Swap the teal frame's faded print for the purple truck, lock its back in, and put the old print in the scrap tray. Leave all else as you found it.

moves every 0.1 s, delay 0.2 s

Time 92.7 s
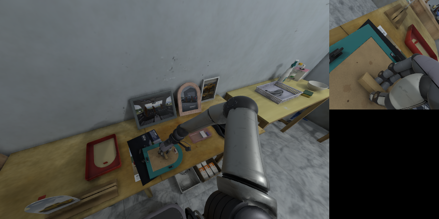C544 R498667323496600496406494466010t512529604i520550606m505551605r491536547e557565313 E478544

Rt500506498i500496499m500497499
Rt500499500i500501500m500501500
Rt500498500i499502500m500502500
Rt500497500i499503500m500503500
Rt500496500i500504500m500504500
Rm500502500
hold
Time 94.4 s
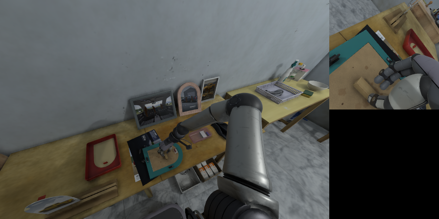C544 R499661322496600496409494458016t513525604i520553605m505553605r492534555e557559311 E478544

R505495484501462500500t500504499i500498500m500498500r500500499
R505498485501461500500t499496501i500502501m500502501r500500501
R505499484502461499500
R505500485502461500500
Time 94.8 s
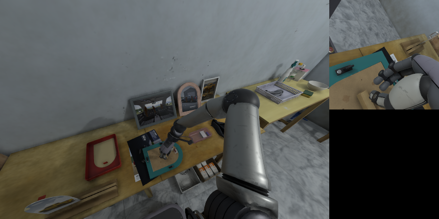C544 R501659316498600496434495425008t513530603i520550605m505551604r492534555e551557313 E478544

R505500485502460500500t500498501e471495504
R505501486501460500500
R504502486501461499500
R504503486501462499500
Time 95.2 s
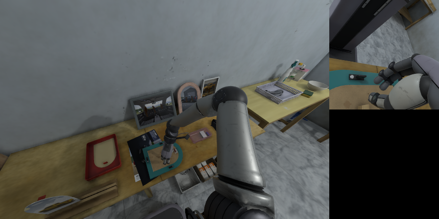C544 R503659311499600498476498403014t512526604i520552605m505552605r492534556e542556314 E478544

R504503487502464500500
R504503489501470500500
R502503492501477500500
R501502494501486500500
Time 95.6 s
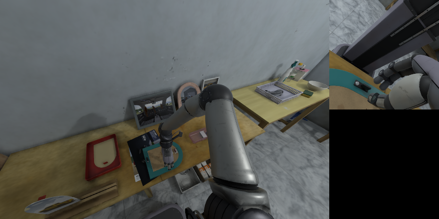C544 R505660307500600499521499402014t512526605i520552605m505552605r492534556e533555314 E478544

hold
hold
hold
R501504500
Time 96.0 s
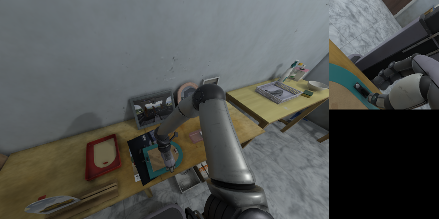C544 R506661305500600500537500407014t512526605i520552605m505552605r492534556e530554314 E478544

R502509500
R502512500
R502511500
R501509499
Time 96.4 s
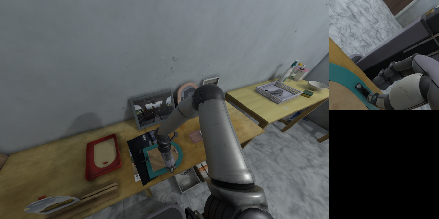C544 R506663305500600500537500407014t512526605i520552605m505552605r492534556e530556315 E478544

R501507499
R500505499
hold
hold
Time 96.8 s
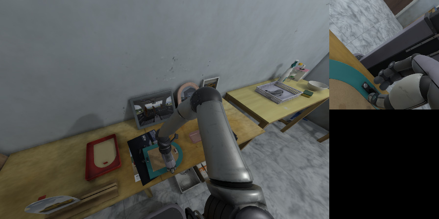C544 R507666305500600500537500407014t512526605i520552605m505552605r492534556e529559316 E478544

hold
Rt500506500i500495500m500496500
hold
Rt500506500i500494500m500496500
Rt500506500i500494500m500496500
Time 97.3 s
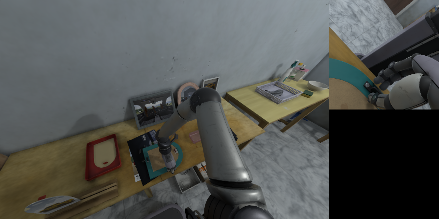C544 R507667305500600500537500407010t512528605i520550606m505550605r492534556e529559316 E478544

Rt500503500i500494500m500496501
Rt500500499m500495500
R499501499t500504499m500500499
R499503499t501512496i498494498m500498498r500500499
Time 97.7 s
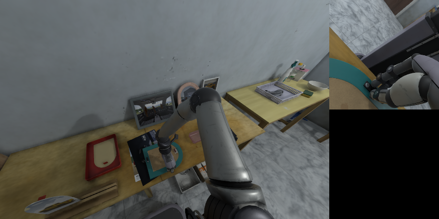C544 R507667305500600500537500407001t512532605i520545606m505546606r492534556e529559316 E478544

R499504500t502520493i498492497m500495497r500500497
R499505499t503523490i497489495m499492496
R499506499500504500500
R499506500500512500500r500500498
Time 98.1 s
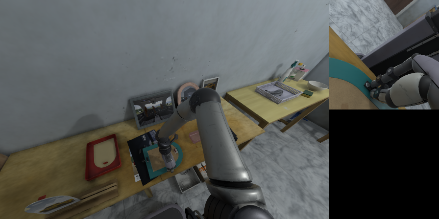C544 R506667306500600500537500407000t512533605i520544606m505545604r492534554e529559316 E478544

R499505501500519500500m500494497r500500498
R499505502500523500500t503521491r500500498
R498505502500524500500
R498505502500525500500r500500498
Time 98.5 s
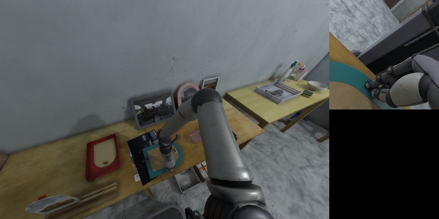C544 R506667306500600500523500403000t512534605i520543605m504545604r492534551e533560317 E478544

R499505503500525500500
R499505503500525500500
R499505503500525500500r500501498
R499505503500525500500
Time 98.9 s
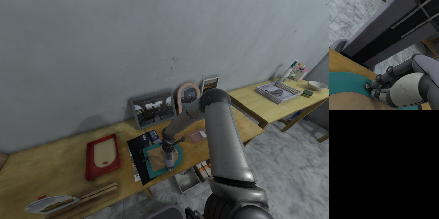C544 R506667307500600500494500400000t511534605i520542605m505546604r492534549e539560316 E478544

R500505503500525500500
R500505503500524500500
R500505503500524499500t505521491r500501499
R500505503500525499500
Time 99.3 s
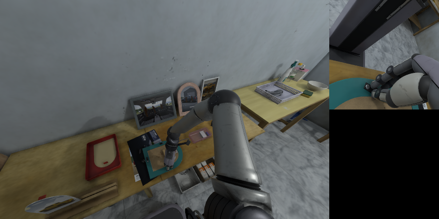C544 R506667308500600500466500406000t511534605i520542605m505546604r492535547e547561315 E478544

R500505503500525499500
R501505502500525500500
R501505502500525500500
R501505502500525500500
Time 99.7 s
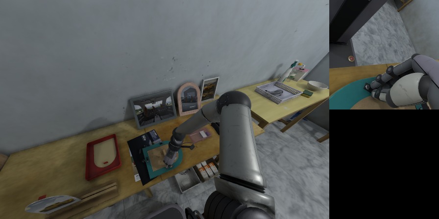C544 R506667308500600500441500420000t511534605i520542605m505546604r492536547e553561314 E478544

R501505502500525499500
R502505502500525499500
R502505502500525499500t506522490
R502505502500525499500
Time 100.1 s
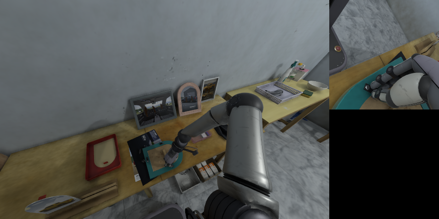C544 R506667309500600500420500440000t511534605i520542605m505546604r492536547e560561311 E478544

R502505501500525500500
R502505501500524500500
R502505501499525500500
R503505501499525499500
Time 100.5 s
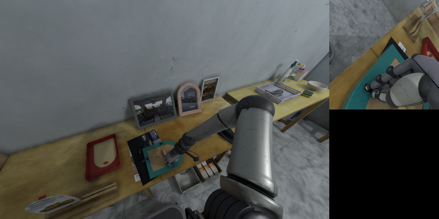C544 R507667310500600500406500466000t510534605i520541605m505546604r492536547e567562308 E478544

R503505500499521499500t508522490m500493498
R502505500
hold
hold
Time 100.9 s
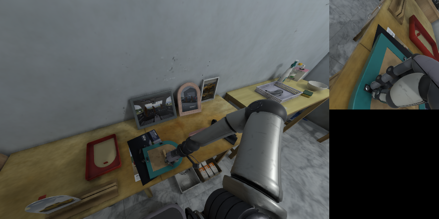C544 R508667310500600500400500491000t511534604i520541605m505546604r492536547e571563305 E478544

hold
R500502499499493499500t504512496i499496498m500496499
R500498499499486499500t499500500i500499500m500499500
R500494499500486500500t500498500i500501500m500501500
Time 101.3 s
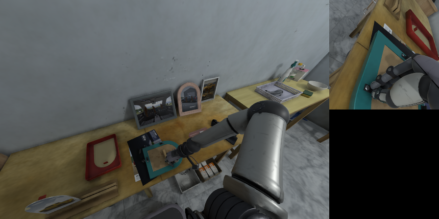C544 R508667310500600500400500492000t511534604i520542605m505546604r492536547e571562305 E478544

R498491500t500497500i500502500m500503500
R490487505500496500500t501497499i500503499m500504499
R479485510t501494500i501510500m500506500r500499502
R465485516500497500500t501495500i500508500m500503501r500499504e467488513
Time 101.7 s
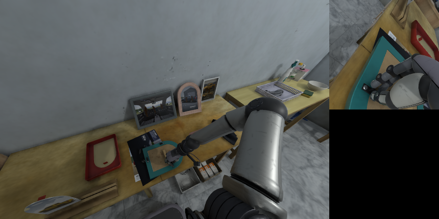C544 R507665310500600500402500479004t511530605i520544605m505549604r492536547e568559306 E478544

R455487516500496500500t501497500r500500505
R448491512500494500500i499502500r500499505
R444495506500492500500t501500500r500499504
R445499502500492500500r500499503
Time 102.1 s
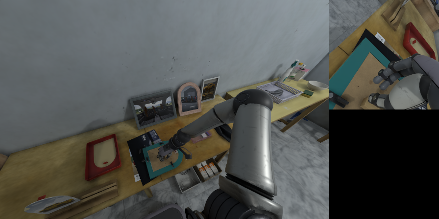C544 R494660316501600500403500475014t512526604i520552605m505552605r492535552e555555311 E478544

R449502500500492500500r500500502
R458503499500494501500
R468504500500495501500r500500501
R481503500
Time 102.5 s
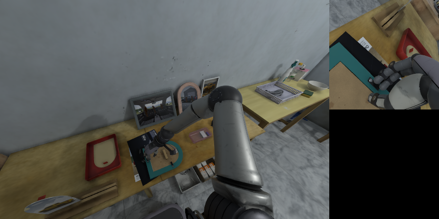C544 R476660316501600500406501466014t512526604i520553605m505552605r492534555e539557315 E478544

hold
hold
hold
hold
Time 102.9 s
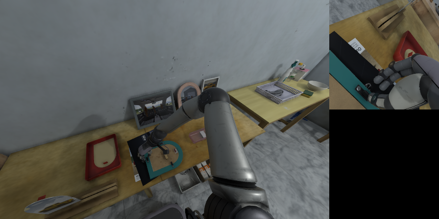C544 R471661317500600500407500463014t512526604i520553605m505552605r492534555e535559316 E478544

hold
R500500500
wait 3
R500504499
R500508499
R500510498501499500500
R500509498
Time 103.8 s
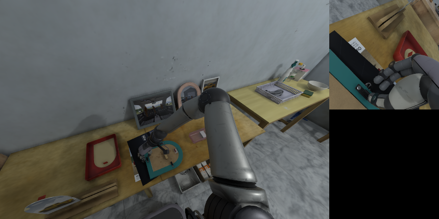C544 R472662317500600500407500463014t512526604i520553605m505552605r492534555e536560316 E478544

R500508498
R500507499
R500505499
hold
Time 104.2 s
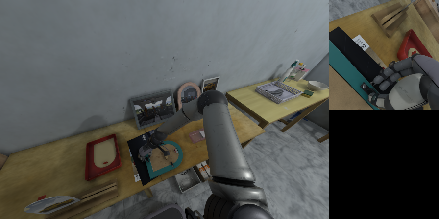C544 R472665316500600501407500463014t512526604i520553605m505552605r492534555e535563317 E478544

hold
hold
Rt500505500i500496500m500495500
hold
Rt500505500i500495500m500495500
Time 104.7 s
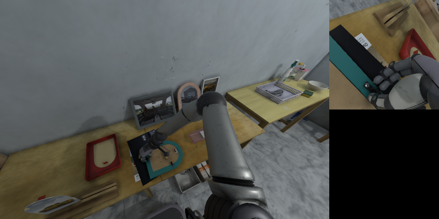C544 R472666316500600500407500463012t512527605i520552605m505551605r492534555e535563317 E478544

Rt500505500i500495500m500495500
Rt500505500i500495500m500495500
Rt500500499i500495500m500495500
R499501499t501505498i499499499m500498498
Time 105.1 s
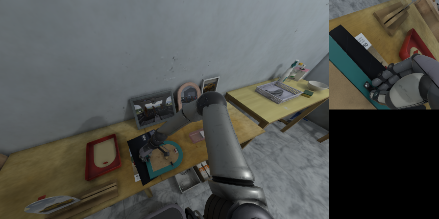C544 R472666316500600500407500463001t512532605i520546605m505545606r492534555e535563317 E478544

R499503499t501513495i498496497m499495496r500500498
R500505500t502520492i498494496m499493495
R499505500t502520492i498493497m499492496r500500497
R500505500500504500500
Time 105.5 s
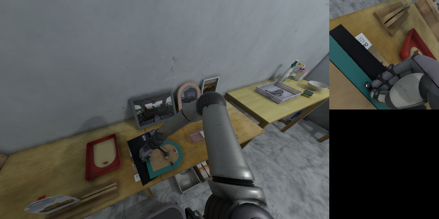C544 R472667316500600500407500463000t512533604i519544604m505544604r492534554e535564317 E478544

R500505500500512499500r500500498
R501505501500519499500r500500498
R502505501500523499500r500500498
R502505501500525500500
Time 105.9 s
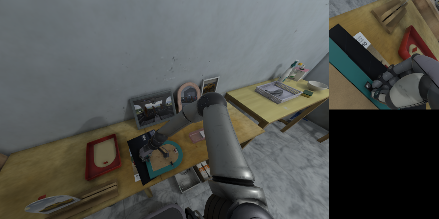C544 R472667317500600501404500473000t512533604i518543604m504544604r492534551e537564318 E478544

R503505501500525500500r500500498
R503505501499525500500
R503505501499525500500
R503505500499525500500i500495498r500501498
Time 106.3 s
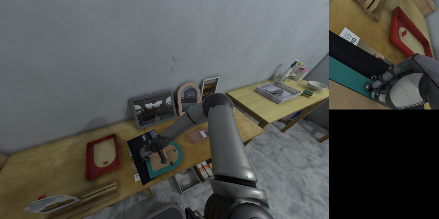C544 R473667317500600501400500501000t511533604i518543604m504544604r492534549e542565317 E478544

R503505500500525499500e515518500
R503505500500525499500e514519500
R503505500500525499500e512520500
R503505499499525500500r500501499e508519500
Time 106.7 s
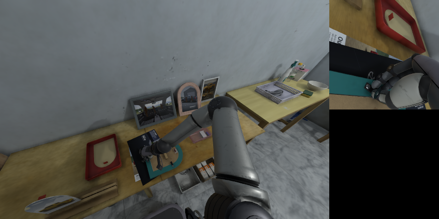C544 R473667317500600501405500530000t511533604i519543604m504544604r492535547e547569317 E478544

R503505499499525500500
R502505499499525500500
R502505499500525500500
R502505498500525500500
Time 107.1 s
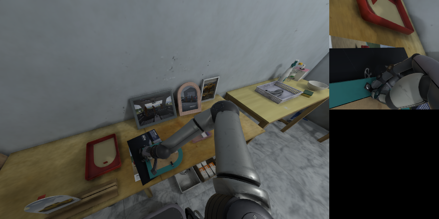C544 R474666317500600501417500556000t511533604i520543604m504544604r492536546e549573317 E478544

R502505498500525500500
R502505498499524500500e492516503
R502505498499524499500e490516502
R502505498499525500500e489516502
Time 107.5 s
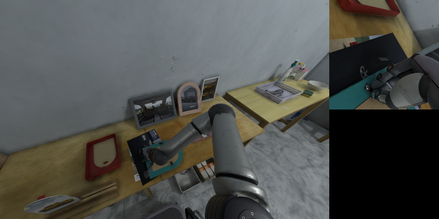C544 R475667317500600501437499577000t511533604i519542604m504544604r492536546e547578318 E478544

R502505498499525500500e488515502
R502505497500525500500m501492497e486515502
R501505497499525500500i499496499e485517501
R501505497499525500500
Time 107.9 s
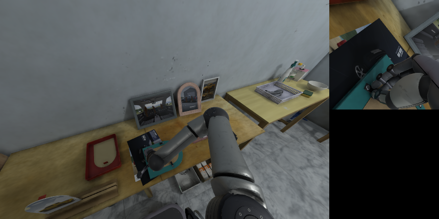C544 R476667316500600501461499592000t511533604i519542604m505545604r492536546e544582319 E478544

R501506496499525500500t505520491
R500506496499520499500
R500506497500512499500
hold
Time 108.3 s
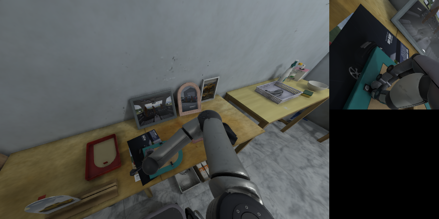C544 R476667316500600501488499599000t511533604i519542604m507545604r492536546e539586319 E478544

R499506498499502500500
hold
hold
hold
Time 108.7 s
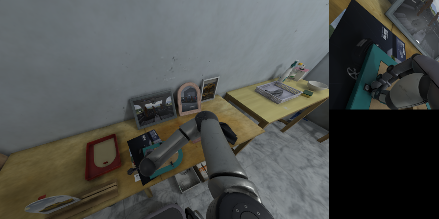C544 R476667315501600501493499600000t511533604i519542604m507545604r492536546e538587319 E478544

R499502499499492500500t503510496i499498499m499495498
R499498499499485500500t501500500i500499500m500499500
R499494499500485500500t500498500i500501500m500501500
R499491501t500498500i500503500m500503500
R501486511500496500500t500497500i500504500m500504500
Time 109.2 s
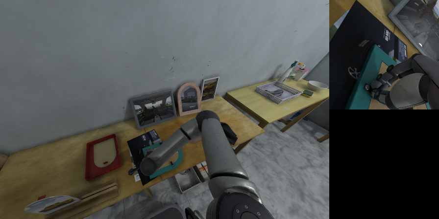C544 R476667315501600500483500599000t511532604i520543605m507546605r492536546e540584319 E478544

R505484525500497500500t500495500i500507500m500505500r500499502
R512484540500496500500t501496500i500506500m499504500r500498505e532484495
R520487548500494500500i500505500r500498505
R527492550500492500500r500499505
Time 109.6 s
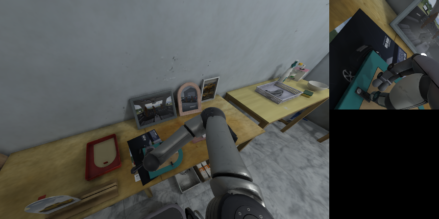C544 R477662320501600500477500597010t511528604i520549605m507550605r492535548e546579318 E478544

R531497546500490500500m500501501r500500504
R529501536500491500500m500501501r500500503
R524503526500493501500r500500502
R514502514
